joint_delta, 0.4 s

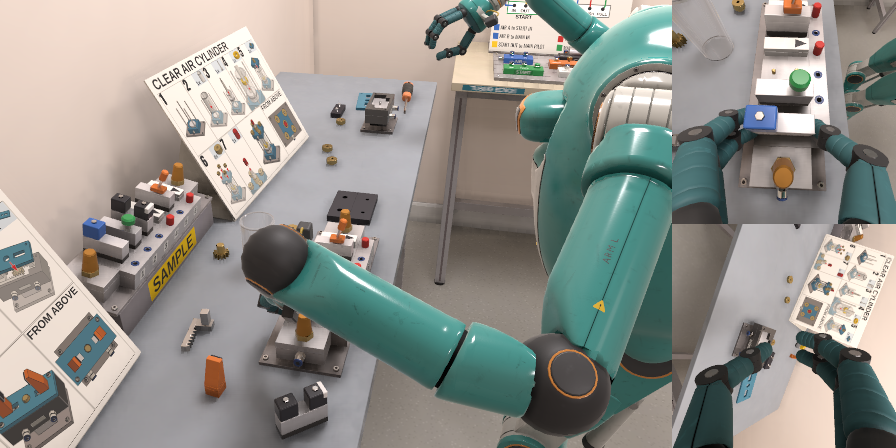R joints 17 67 25 116 92 -78 -21, 456 -354 1075, 59 48 -65, 41 51 75, 26, tips 0 -22 145, 12 21 147, -12 21 147. L joints 7 62 18 98 -81 92 -160, 376 414 905, 17 -60 -78, -97 -24 -2, 56, tips 0 36 145, 12 -37 146, -12 -37 146. Torso joints 473. Base. Camera 60 968 1438, 38 -76 -53, -90 -45 0

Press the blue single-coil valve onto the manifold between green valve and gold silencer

R499499497499499501499501t500500500i500500500m500499500 L500499498497501500497501t500501500i500499500m500499500 B500500500
